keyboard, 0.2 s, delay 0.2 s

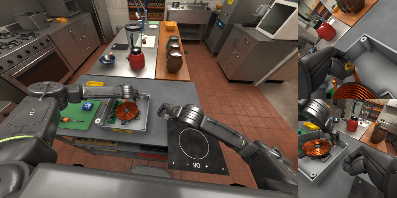R 58 472 267, -44 90 -2, -6 -1 100, 0, tips 13 36 102, 20 42 105, 4 41 105, -8 35 51, -18 34 46. L -95 565 450, 0 100 1, -10 1 -99, 16, tips 10 -26 104, 21 -54 105, 6 -54 106, -9 -36 47, -18 -35 43. Base. Head 6 52. Camera 624, 0 78 62, 100 0 0

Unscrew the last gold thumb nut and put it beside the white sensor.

L> d2 r1 s1 q7 l1 x14 thumb -1 -5 -3 index 0 1 -1
